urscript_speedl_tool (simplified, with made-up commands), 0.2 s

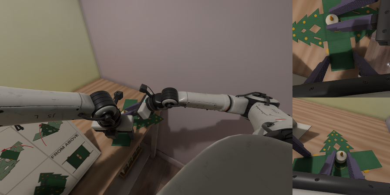R -108 412 393, -76 60 26, 33 0 94, 36. L -108 437 277, 2 96 28, 100 0 -5, 80. Base. Camera 452, 0 62 78, 100 0 0

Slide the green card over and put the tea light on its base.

right: speedl(in_tool([-0.061, -0.012, -0.002, 0.00, 0.00, 0.00]), a=5)
right: rq_move(191)
left: speedl(in_tool([-0.001, 0.003, 0.000, 0.00, 0.00, 0.00]), a=5)
left: rq_move(102)
set_base([0.000, 0.000, 0.00])
